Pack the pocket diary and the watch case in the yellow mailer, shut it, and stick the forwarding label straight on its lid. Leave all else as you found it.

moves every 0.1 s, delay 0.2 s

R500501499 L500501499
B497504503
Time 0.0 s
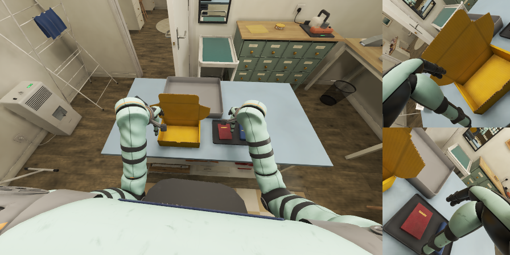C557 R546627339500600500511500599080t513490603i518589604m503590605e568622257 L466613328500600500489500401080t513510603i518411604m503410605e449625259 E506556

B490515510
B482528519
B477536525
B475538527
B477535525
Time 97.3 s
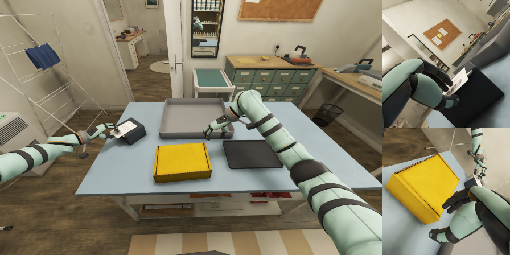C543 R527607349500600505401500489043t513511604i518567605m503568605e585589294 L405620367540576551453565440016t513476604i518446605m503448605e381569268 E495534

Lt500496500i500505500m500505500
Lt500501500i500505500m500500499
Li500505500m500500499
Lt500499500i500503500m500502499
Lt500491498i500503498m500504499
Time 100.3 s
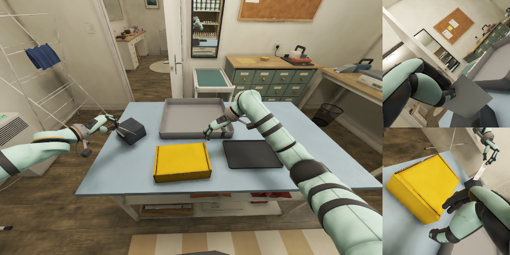C543 R527607349500600504401500489043t513511604i518567605m503568605e585589294 L423595353528577557467564431000t513466603i516457604m503457604e369564248 E495534

L544500490501489501500
L545500491501489501500
L544500491501489500500
L544501491500489500500e541533525
L545501490500489500500e546529526
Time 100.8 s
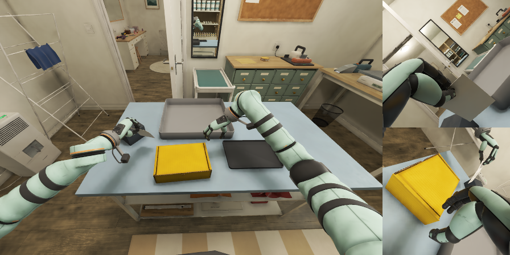C543 R527607350500600505401500489043t513511604i518567605m503568605e585589294 L447595348516576563482565426000t513466603i516457604m503457604e381593253 E495534

L545500490500489501500
L544500490500489501500
L544501491500489500500
L544501491500489500500e561514514
L544501490500489500500e560508511
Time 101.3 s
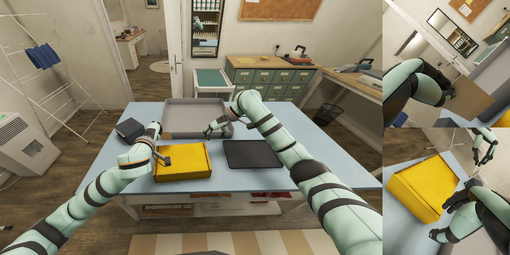C543 R527607349500600504401500489043t513511604i518567605m503568605e585589294 L471594343502576565498565424000t513466603i516457604m503457604e409610264 E495534

L541501490500490500500
L525500494
L508500497
L499501499500500500500t501491497i500508496
hold
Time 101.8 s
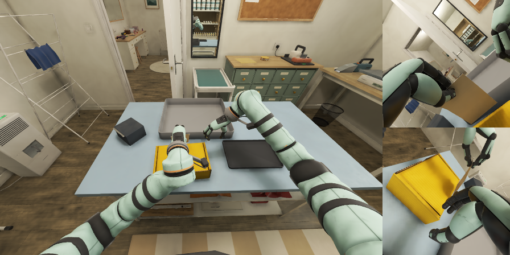C543 R527607349499600505401500489043t513511604i518567605m503568605e584589294 L490594340492576564510565424000t513466603i516457604m503457604e437616267 E495534

L499502498
L500507495500502501500
L500512492500504502500
L500513489
L500512486500501500500
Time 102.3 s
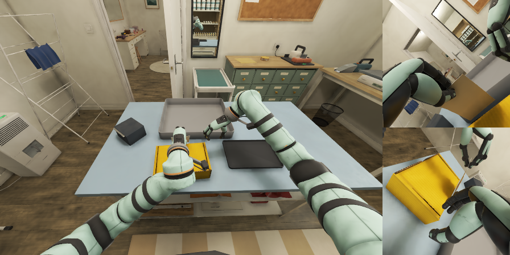C543 R527607349499600504401500489043t513511604i518567605m503568605e585589294 L490596338493576564508565424000t512466603i516457604m503457604e436616267 E495534

L501511485
L501511485e497504494
L501511486
R496501498 L500512487
R479502496 L501513488
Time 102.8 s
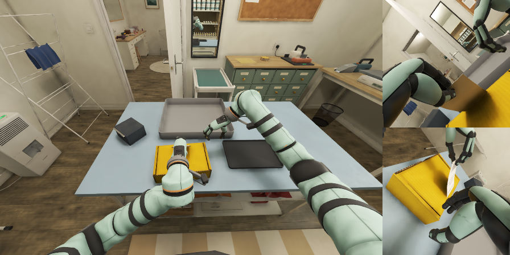C543 R527607349499600504401500489043t513511604i518567605m503568605e585589294 L491602331493576564506565424000t512466603i516457604m503457604e433620262 E495534

R461503494 L500514488
R452504492 L500516489
R451504492 L500516491
R456505493e469502506 L500516493
R462505494e471502504 L500516495
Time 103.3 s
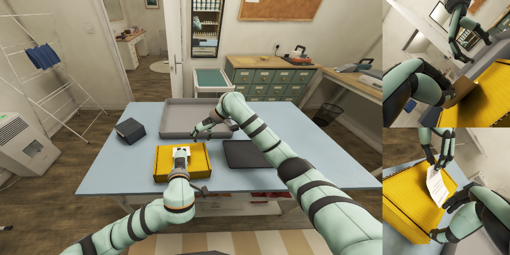C543 R510608347500600504401500489043t513511604i518567605m503568605e577590297 L492610325493576564506565424000t512466603i516457604m503457604e432623256 E495534

R466507494 L500510497
R471507495
R483504497 L500501499
hold
hold
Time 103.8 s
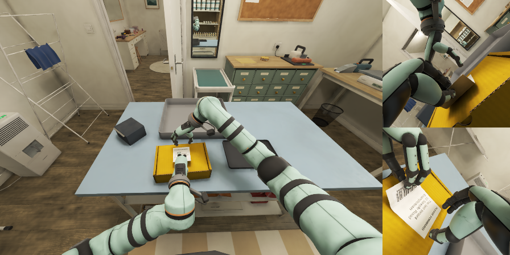C543 R491611345500600504401500489043t513511604i518567605m503568605e563591299 L492615324493576564506565424000t512466603i516457604m503457604e430624253 E495534

hold
R498513497
R497524495
R498522496
R499515497 Lt500493498i500507497
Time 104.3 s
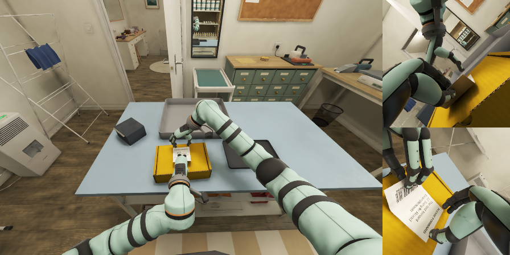C543 R490615344500600504401500489043t513511604i518567605m503568605e561593298 L492615324493576564506565424000t512466603i516457604m503457604e430624253 E495534

R500508498 Lt500498499i500502499m500501499
Lt500501500i500499500m500499500
Ri501502501 Lt500501500i500499500m500498500
Rt501500501m501500501 Lt500502500i500498500m500498500
Ri502502501 Lt500503500i500497500m500497500
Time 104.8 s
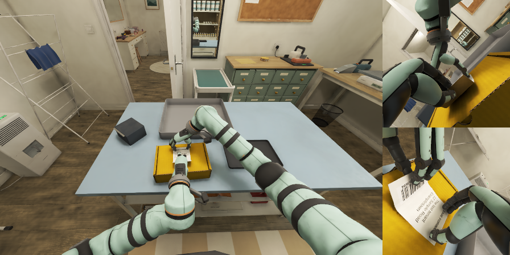C543 R489619344499600505401500489043t512511604i517566605m503568605e561596297 L492615324493576564506565424000t512467603i516456604m503456604e430624254 E495534

Lt500507500i500493500m500493500
Ri502503500 Lt500509501i501492501m500492501
Lt501509501
Rt501500500i501503500 Lt501508501i501496501
L500501498t501507501i501496501m500497501
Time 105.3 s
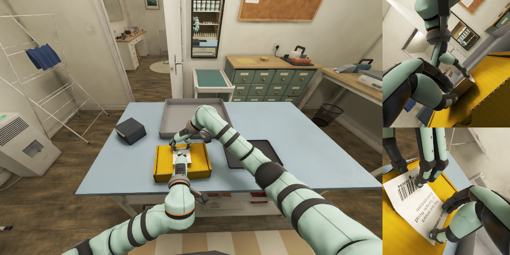C543 R489619344499600505401500490043t512511605i518567605m504568605e561596297 L492615324493576564506565424013t512475604i516449605m503448604e430624254 E495534

L501500493
L502500487t500505500i500497500m500497500
Rm500501500 L502499482i500498500m500498500e502503494
Ri499501500m499501500 L500497481500501500500i500498500m500497500
L491493489499506500500t500499500i500497500m500497500
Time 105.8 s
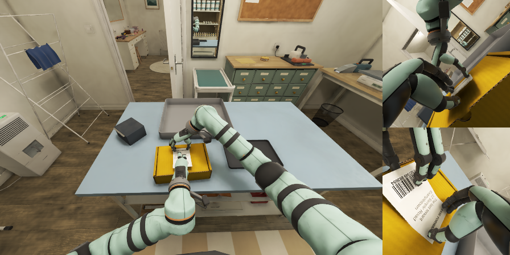C543 R489619344499600505401500489044t515511605i519569605m504567605e561596297 L492615320494576564506565424025t513481604i517444605m503444605e430625252 E495534

R501508499t498500500i499500500 L482489496498511499500t500499500i500496500m500495500
R501508492 L475485500497514499500t499500500i500496500
R502508484 L470484503497517500500t500501500i500497500m500497500e446476511
R503508479 L467486509496518501500t500504500i500495500m500495500e434462513
R504507478i501499500 L463489515495519502500t500502500i500497500m500498500e430447510
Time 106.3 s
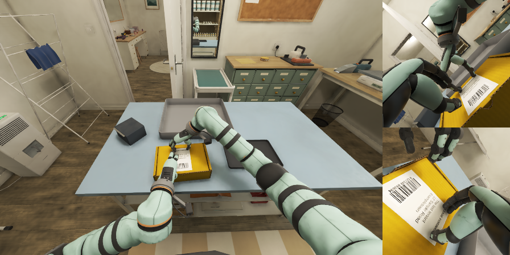C543 R490619341499600505401500490044t510511604i517569605m503568605e562596296 L484608316506578562492562422032t513483604i517439606m503438605e418622251 E495534

R504507477t505501500 L460492519494520503500t500506500i500494500m500494500e430433505
R503507477 L459493521493520504500t500502500i500498500m500498500e438424500
R503507479t506501501 L459493522493520504500t500507500i500494500m500493500e450419496
R504506479t505501501i501500501m501501501 L460493522493519503500t500502500i500498500m500498500
R504506482t505501501 L465494519494516502500t500507500i500493500m500494500
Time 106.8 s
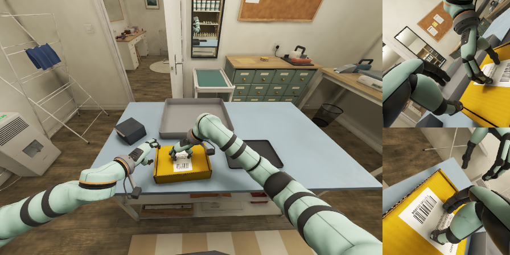C543 R491619330499600505401500490044t511511604i517568605m503568605e568601292 L464603325522585547459552425043t513488604i517433606m503433605e381592254 E495534

R503506486t506501500e503506495 L473495516495513501500t500506500i500494500m500494500
R503506487t503500500e502506495 L477497513495512502500
R503506489t503500500 L480496512497508501500
Ri501499500 L489496507
R502506497t501500500
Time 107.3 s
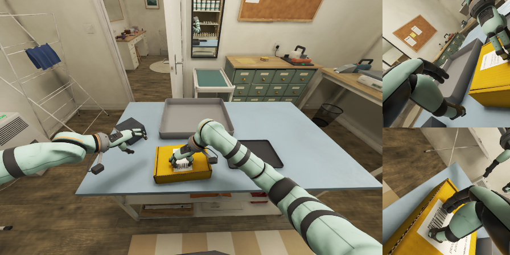C543 R492619322499600505401500490044t514511605i517568606m504568606e571604289 L447600334529590531438543434059t513496604i517425606m503425605e371556254 E495534

Rm500499500 L501502498500500501500
L502502499
Rt501500500
hold
hold
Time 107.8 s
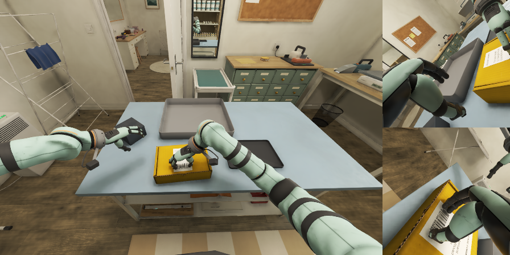C543 R492619322499600505401500489044t513511605i518568605m503568605e572605288 L445599335530590531437543435059t513496604i517425606m503424605e371550255 E495534

hold
L504501499
Ri501499499
L503501499
hold
Ri500501501
hold
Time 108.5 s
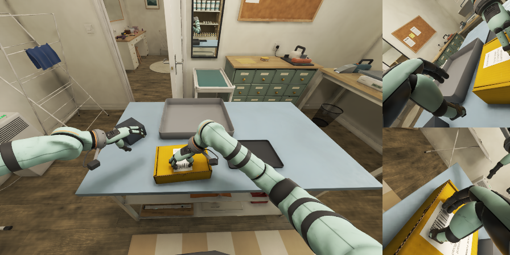C543 R492619321499600505401500489043t513511604i518567605m503568605e572605288 L446600335530590531437543435059t513496604i517425606m503424605e371550255 E495534

R502497499
R504483499t501499500i499501500
R511474502501500500500t499498500i499502500m500502500
R523476506502500500500
R534482509502500500500t499496500i500504500m500504500e523487502
R541485512502500500500e526489498
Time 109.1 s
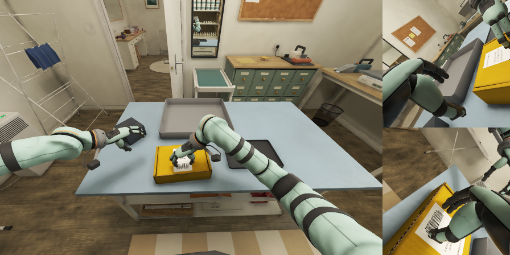C543 R496611322500600506401500489045t514510604i517569606m504568605e577599291 L446600335530590531437543435059t513496604i517425606m503424605e371550255 E495534

R543487513503500500500t500495500i500504500m500504500
R543488513503500500500t500497500m500503500
R543488513503500500500t500496500i500504500m500505500
R543488513503500500500e524488494
R543488513503500500500t500495500i500504500m500504500e521489493
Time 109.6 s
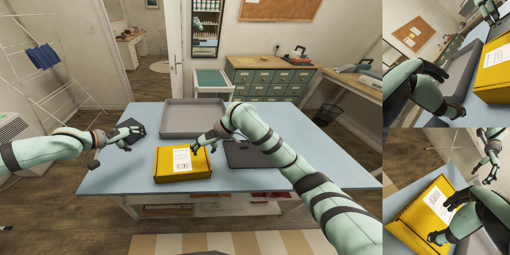C543 R516604329499599511401500489055t513505604i517573606m504573605e589594289 L446600335530590531437543435059t513496604i517425606m503424605e371550255 E495534

R543488513503500500500i500503500e521487494
R533491510502500500500
R515497504
hold
hold
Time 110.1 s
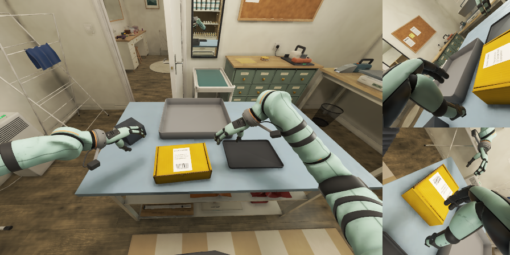C543 R538597336498599516401500489065t513500605i518578606m503578605e601589285 L446599335530590531437543435059t513496604i517425606m503424605e371550255 E495534

L501501498
hold
hold
hold
hold
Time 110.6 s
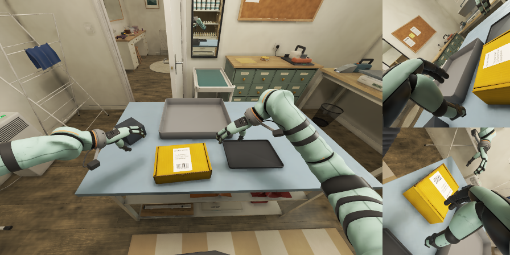C543 R539596336498599516401500489065t513500605i518578606m503578605e602589284 L446599335530590531437543435059t513496604i517425606m503424605e371550255 E495534

hold
hold
hold
hold
hold
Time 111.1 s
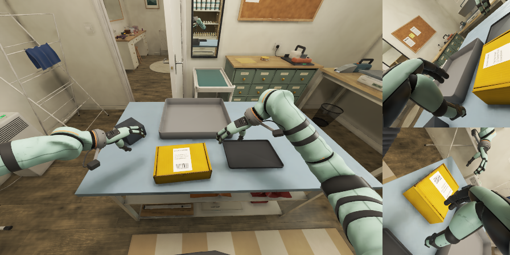C543 R539596336498599516401500489065t513500605i518578606m503578605e602589284 L446599335530590531437543435059t513496604i517425606m503424605e371550255 E495534

hold
hold
hold
hold
hold
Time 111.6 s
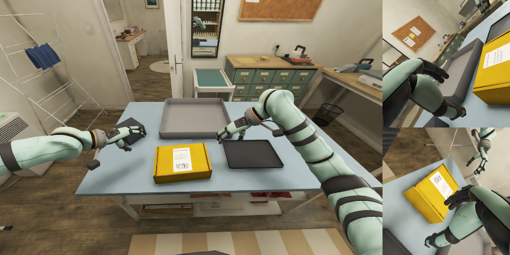C543 R539596336498599516401500489065t513500605i518578606m503578605e602589284 L446599335530590531437543435059t513496604i517425606m503424605e371550255 E495534

done
